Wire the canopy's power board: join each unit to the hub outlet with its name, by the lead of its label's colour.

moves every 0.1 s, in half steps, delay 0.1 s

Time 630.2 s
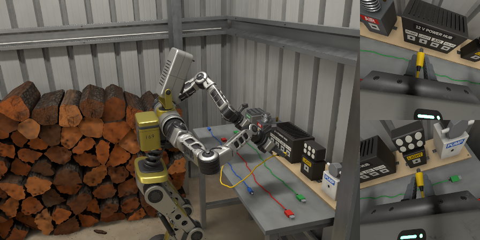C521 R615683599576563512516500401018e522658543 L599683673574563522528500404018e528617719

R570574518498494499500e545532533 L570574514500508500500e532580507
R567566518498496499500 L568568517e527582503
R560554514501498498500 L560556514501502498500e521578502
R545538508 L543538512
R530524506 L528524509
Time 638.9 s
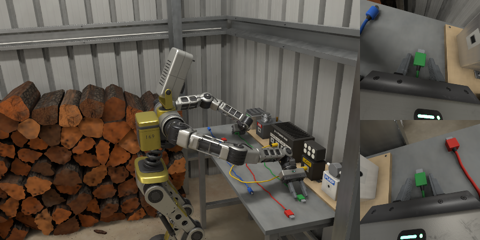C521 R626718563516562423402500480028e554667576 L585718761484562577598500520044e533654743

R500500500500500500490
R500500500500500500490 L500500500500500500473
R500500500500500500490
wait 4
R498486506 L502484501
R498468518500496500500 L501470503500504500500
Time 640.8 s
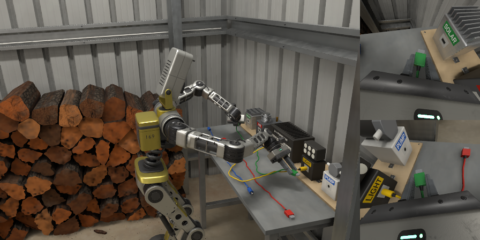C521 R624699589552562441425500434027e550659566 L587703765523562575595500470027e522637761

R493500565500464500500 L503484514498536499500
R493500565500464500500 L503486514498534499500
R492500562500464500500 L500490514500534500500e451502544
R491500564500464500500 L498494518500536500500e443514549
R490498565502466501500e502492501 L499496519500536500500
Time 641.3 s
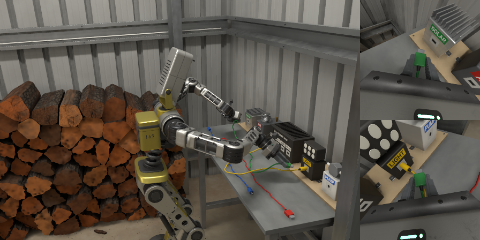C521 R622699606569562462452500412027e549658565 L588699768546563563580500440027e509635773

R492498567502466501500 L502496518501534498500
R492498567500464500500 L505500518500534500500
R489500567500464500500 L506506516500534500500e451518530
R489500570500464500500 L510506517498534499500e452526528
R491502574500464500500 L516510516500536500500e462522520
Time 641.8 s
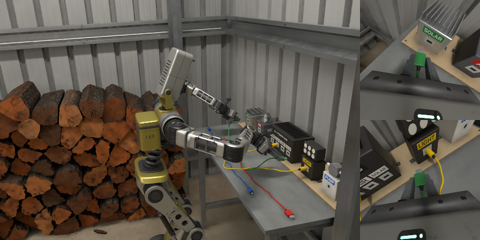C521 R619698625577562487484500401027e549658566 L589699773565562544556500417027e495639783

R502506576500464500500 L521510512500536500500e471518514
R511512573500466500500 L523514508500534500500e481524511
R527520557500470500500 L526514508500528500500e491518506
R537526542502476501500 L526514508500522500500e503504499
R537522525 L527514503500514500500e516500494
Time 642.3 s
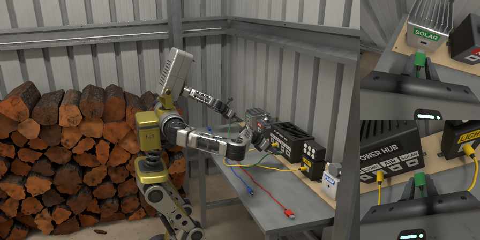C521 R622701644577562512516499401027e553659571 L594702776575563522528500404027e489644787

R529516510500496500500 L524512504e523502491
R517508504 L514510504e516502494
R506504499 L506504502e507500497
R500500500
hold
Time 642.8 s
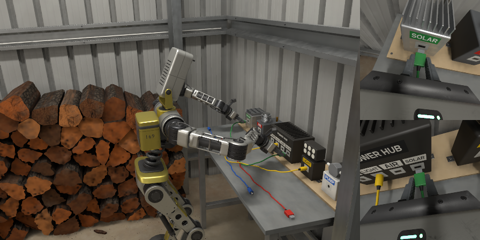C521 R628705648576562517522500403027e554660574 L599705777576563517522500402027e492645785

hold
hold
hold
R502500501
R506500502 L506500502
R512500503 L513500502
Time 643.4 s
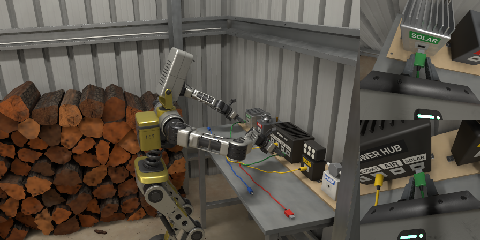C521 R628705648576562517522500402027e554660574 L599705777576563517522500402027e492645785

R517500504 L518500502
R518500505 L518500505
R518498505 L518500505
R524500504 L521500504
R530500506 L530500506501500498500
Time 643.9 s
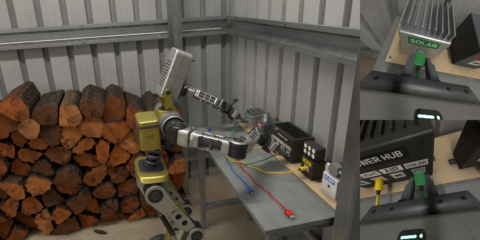C521 R632705649576563517522500402027e556660577 L603705778576563517522500402027e496644784

R530500506 L532500507
R534500506 L536500507
R533500505 L532500507
R534500506 L534500506
R533500505 L532500507
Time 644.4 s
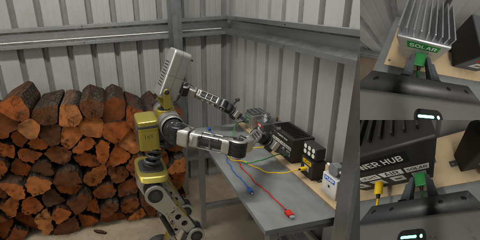C521 R634705649575564517522500402027e557660579 L605705778575564517522500402027e499644782

R524500504 L524500504
R513500502 L513500502e500498500
R506500499 L504500501
R497500498e497498493 L497500498
R497500498e497496493 L497500498
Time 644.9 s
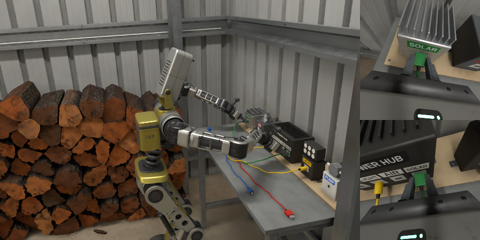C521 R634705649576563517522500402027e556661578 L605705778576563517522500402027e498644783

Re498500496
hold
hold
R497500498500502500515 L497498498498500499515
hold
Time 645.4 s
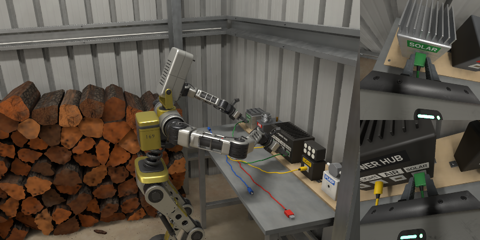C521 R634705649576562517522500402027e556660578 L605705778577562517522500402032e497644783

L497500498500500500500
hold
R498498499 L498498499
R491484496 L491488499
R480470494500502500500 L482476498500498500500
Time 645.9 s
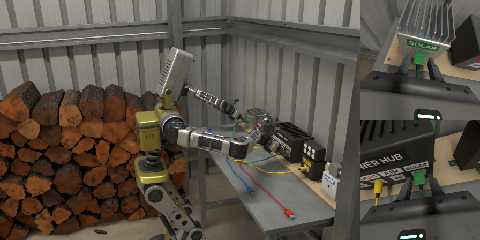C521 R633705649577562517521500402042e556660577 L604705778577562517522500402042e497644783

R467462485500512500500 L471468497499488502500
R457460474500524500500e497478491 L463464497499480502500
R452466463499532502500 L458470498500472500500
R450476457499536502500 L456476497500468500500
R451488451501536503500 L453484498501466503500
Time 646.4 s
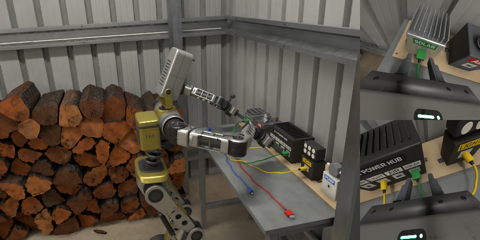C521 R622695642578562502503500400042e554656573 L595696777572562530538499408042e490642786

R455496448501536503500 L453490498501466503500
R457504449499538502500 L453494498500466500500e502490497
R457506449499538502500 L452498499500468500500
R457506449501536503500e498498499 L453502498499468502500
R457506452501536503500e498498496 L455504499499466502500
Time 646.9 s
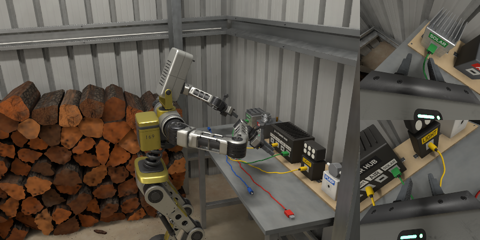C521 R611694630574563478472500404042e553657572 L583694777561563549563500422042e490640786

R459506453499536502500e499494497 L456506497499466502500
R459508453499538502494e501488498 L455508496499466502494
R459506453502538501500e499482497 L455506496499466502500
R458504455502536501500e499480494 L455504496499468502500
R456504454501536503500e496476495 L455506496499468502500e508500498
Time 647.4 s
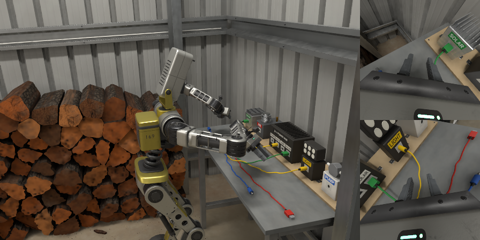C521 R598696615560565453438501422036e553653570 L569695776540564566586499449036e494639784

R456506454501536503500e496472495 L452508497499466502500
R456504454502536501500e492468490 L452506497499466502500
R455506453502536501500e491464492 L453506495500466500500
R453506452502536501500e490464493 L451506494500466500500
R453504452502536501500e488468489 L451508494499466502500
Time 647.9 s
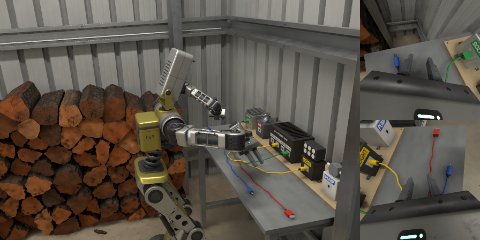C521 R585697602540566436415501447036e550644568 L556697775517565574598499478036e498640782

R451512451502536501500e486480488 L449518497499468502500
R453518452502536501500e483488482 L450522500499468502500
R459526453502534501500e485494483 L457526503499470502500
R467532459502530501500 L469530503500474500500
R483534472502520501500 L484530506500482500500
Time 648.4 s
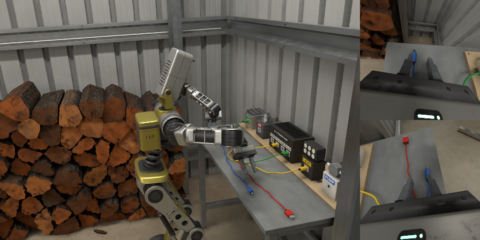C521 R574701590519567428403501475036e547640564 L544702774496566575600500506036e498643782

R494530484499510502500 L493526507
R499516494 L497516505500498500500
R500506500500500500500
hold
hold
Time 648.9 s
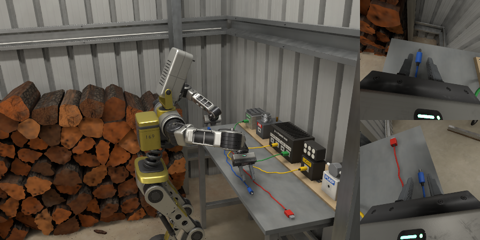C521 R572707586511567427401500485036e546643562 L541707775489565575599500514036e499646782

R503512492 L501514510
R504528483 L499528519500498500500
R504540479 L497540522
R503542481 L497542522500498500500
R502536487 L496536517
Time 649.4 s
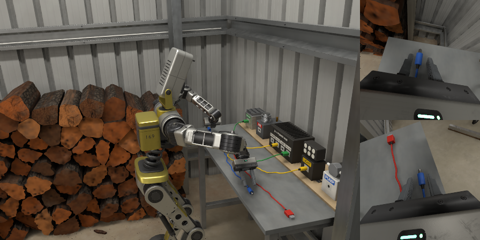C521 R572714583511567427401500485036e546646561 L541714779488565575599500515036e498649783

R501524491 L499524509
R501512496 L501512503
R500504500
L500500500
R500500500500500500464 L500500500498500499464
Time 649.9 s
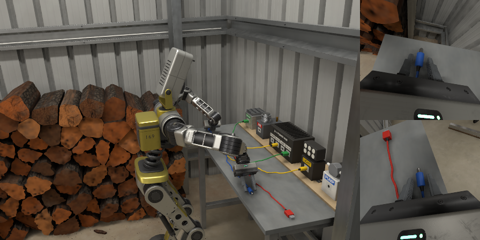C521 R573719581512567427401500485036e545648561 L541718781488565575599500516036e498651783

hold
L500500500500500500500
hold
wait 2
R506484499500498500500 L503484492
R513466499500496500500 L509468482500504500500
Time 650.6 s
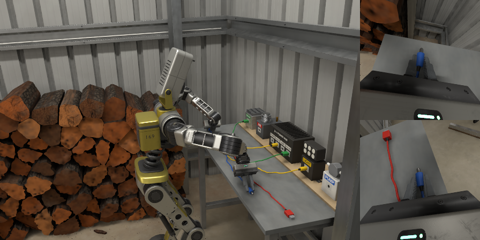C521 R573718581512567427401500484018e545648560 L541718781488566574599500516018e498651783

R523452498500484500500 L520448470500512500500e509472494
R531446497500472500500e477472480 L528438458500522500500e514464490
R540446491500466500500e470472473 L540438445500530500500
R548454486500464500500 L548448431500534500500e539462471
R553468482500464500500 L555466426500534500500e548462460
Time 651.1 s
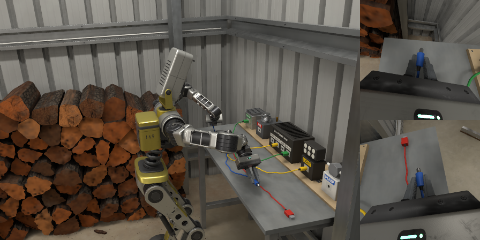C521 R580706580525568431406500466018e540642556 L547705772500566575600500500018e502644781

R556476482498464499500 L557482425500534500500e547470459
R557484480498464499500 L556494427500534500500
R555492479500462500500 L558498428500534500500
R555496479500462500500e461526469 L556500427500536500500
R554498481500464500500e461532469 L553500427498536499500
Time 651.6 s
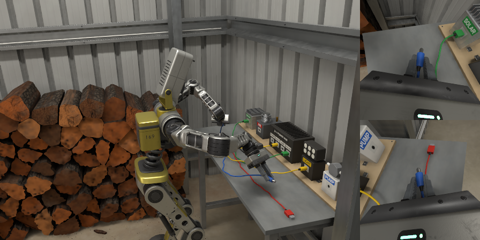C521 R595700574547567443423500436018e531643548 L562700751524565572595500468018e514638769

R551500479500464500500 L552498429498534499500
R551498481501462498500 L554498430500534500500
R551498481501462498500 L553500427500536500500
R551498481500464500500 L553500427500536500500
R551498481500464500500 L553498427500536500500e522494464
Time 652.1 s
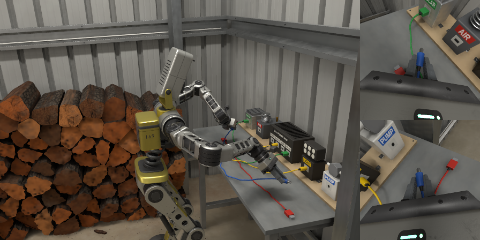C521 R609700569564567463450500414018e521649542 L577700731546566560579500439018e523637759

R550498483500464500500 L552498426498536499500e520494463
R550500483500462500500 L553498425498534499500
R551500481500462500500 L554498423498534499500
R553502482500464500500 L556498420500536500500
R555504486500464500500 L557500418500536500500
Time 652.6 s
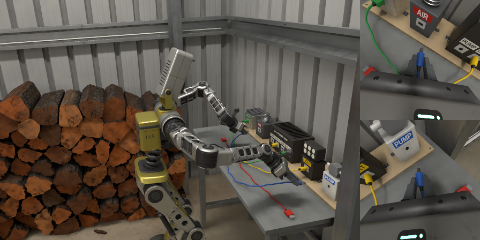C521 R623700564572568487482500402018e519650541 L592699710563566541555500416018e529637749

R557508490500464500500 L565506425500534500500e519508457
R559512494498464499500 L570514436498532499500
R558516500499468497500 L571520459498526499500
R554520505500474500500 L566526481500520500500
R543520507500484500500 L551524496500512500500
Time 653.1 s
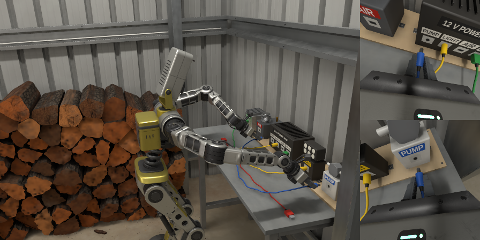C521 R639702561573567511515501401018e529649547 L610702692573566520527500404018e534641738

R530516508 L533518505
R517508504 L516510506
R506502502 L505504503
hold
R500500500
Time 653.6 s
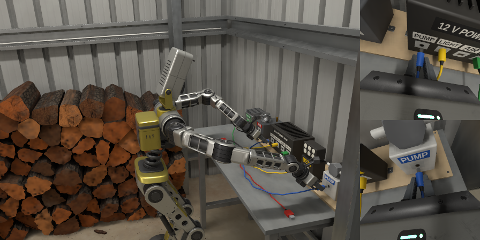C521 R647706562572567516522501402018e537651552 L618706691574566516522500402018e535646736

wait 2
R506500502 L508500503
R514500504 L514502504
R517502507 L517502504
R517500504 L517500504
R518500502 L519500503
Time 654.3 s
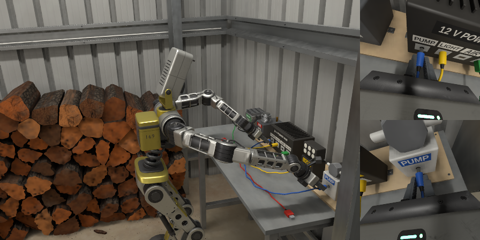C521 R649706563572567516522501402018e540652554 L621706692573566517522500402018e535647735

R524500504 L523500506
R530500506 L529500507
R532500507 L532500507
R536500507 L538500508
R532500507 L536502507
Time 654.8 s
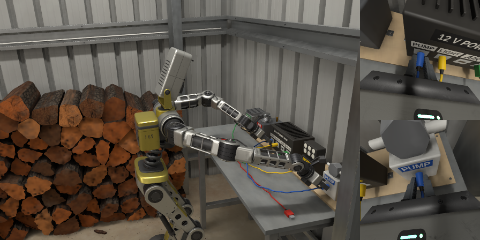C521 R653706564571569517522501403018e545654560 L624706693572567517522500403018e536648732

R534500506 L535500509
R532500507 L533500508
R524500504 L526500505
R513500502 L515500503
R504500501 L504500501
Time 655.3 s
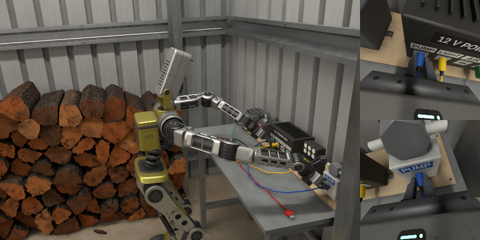C521 R653706564570569517522501403018e545654560 L624706693572567517522501402018e536649732

R498500499 L497500501
R497500498 L497500501e498490503
L497500501
hold
hold
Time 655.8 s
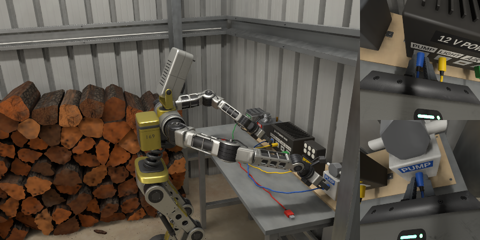C521 R653706564572567517522501402018e543653557 L624706693574566516522500402018e536647733

R497500498498500499516 L497500501500500500516
hold
hold
hold
R496492499 L494492498
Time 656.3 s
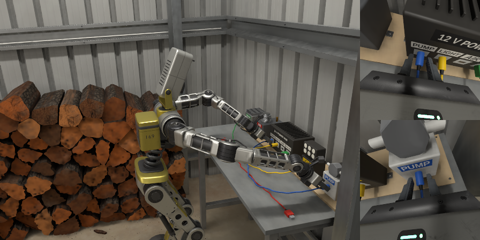C521 R652706564572567516522500402034e542653557 L624706693574566516522500402034e536647733

R485476497 L483478496
R474466492500508500500 L472466498500492500500
R467466488502522501500 L462460503500480500500
R464472485502532501500 L452464511500470500500
R463478483500536500500 L448472520500464500500
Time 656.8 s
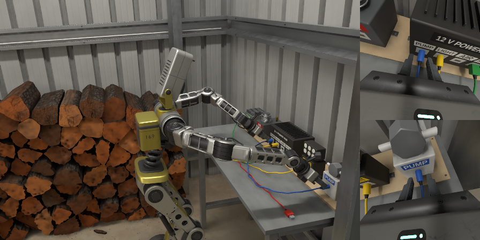C521 R647700562573567511514500401034e537648552 L618699693572566521529500404034e535642735

R463482483500538500500 L447482525500462500500
R462488482501540498500 L448490528500464500500
R463492480501540498500 L448496530500464500500
R463496480498538499500 L452500533502462501500
R462498482498538499500 L452504533502462501500
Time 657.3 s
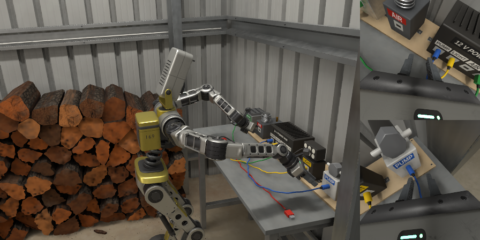C521 R637696557573567484479500402034e529645546 L604695700561565544559499419034e534638735

R462500482501538498500 L453506531500464500500
R462502482501538498510 L453506531500464500510e501496496
R463506483500538500500 L453506531502462501500e501498496
R462506484500538500500 L454504529502462501500e499498497
R460506485500538500500 L452506528499464502500e499486494
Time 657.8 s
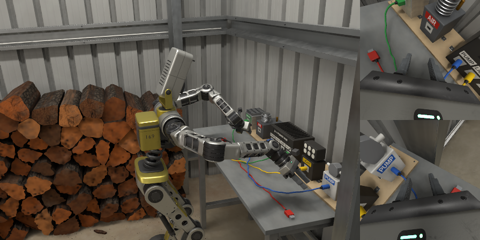C521 R626696552563566459446500416044e527646545 L590696709542565563584500445044e534638734

R459506482500538500500 L451504530500464500500e496472492
R459508482500538500500 L449504529502464501500e495470489
R458510484499538502500 L449506529502464501500e494476494
R458510484499538502500 L449506529500462500500e494478498
R458512484500538500500 L448510530500462500500e495486504
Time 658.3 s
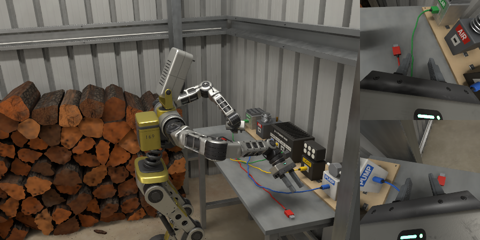C521 R615698548545566439419500441044e529645547 L577697717518565574597500477044e533632733

R457516481498538499500 L447514532500464500500e497500515
R462522482497536501500 L453522531499466502500e498508518
R471528483499532502500 L459532528499468502500e500506507
R482530483500526500500 L473534523502474501500e502506501
R492530487500516500500 L487530515500484500500
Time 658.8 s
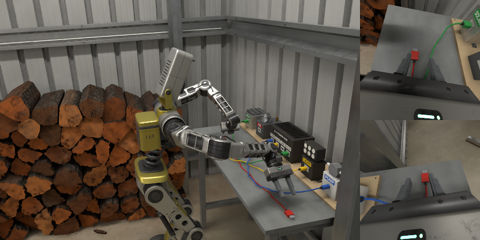C521 R604703543521565427404500472044e533646549 L563703725492565576599500510044e532631736

R496522492 L494522508
R499508497500502500500 L498510503500498500500
hold
hold
hold
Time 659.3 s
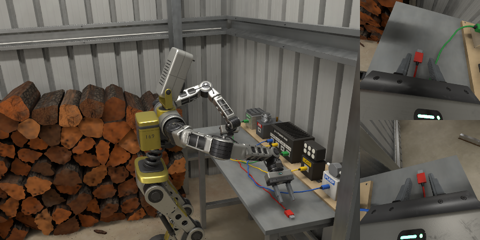C521 R603707541516565425402500480044e535646550 L562707728486565575598500518044e533633736

R503514492 L499514509500502500500
R504530483 L497528519500504500500
R504540479e503524499 L493540524
R504542479e501528498 L494542523
R502534482 L496534517
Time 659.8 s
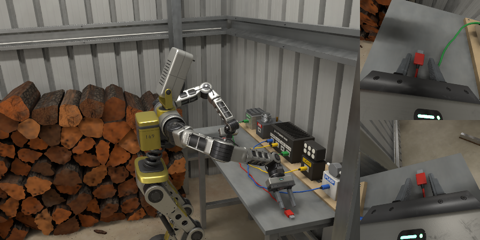C521 R604714537516565425402500479044e535649551 L561714732488565575599500516044e533636738

R503524492 L499524509
L499512504
R500504500
L500500500
R498500499502500501460 L500500500500500500460
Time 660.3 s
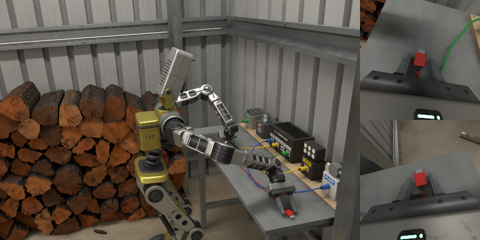C521 R604718536516565425402500479044e536652551 L560718734488565575599500516044e533639739

R500500500502500501460 L500500500500500500460
R500498500500500500460 L500500500500500500460
R500500500500500500490 L500500500500500500490
R500500500500500500490 L500500500500500500490
R500500500500500500490 L500500500500500500490
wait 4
R500484507 L507486497500502500500
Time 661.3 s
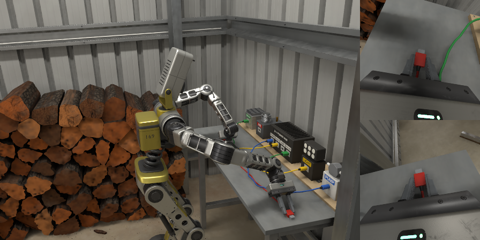C521 R604718536516565426402500479027e536652551 L560718734488565575599500516027e533639739

R501466520500496500500 L512470496500504500500
R503444538500486500500 L517464497500514500500
R504432555500476500500 L521466497500524500500
R504434573500470500500 L523466498500532500500
R506448588500468500500 L526466498500534500500
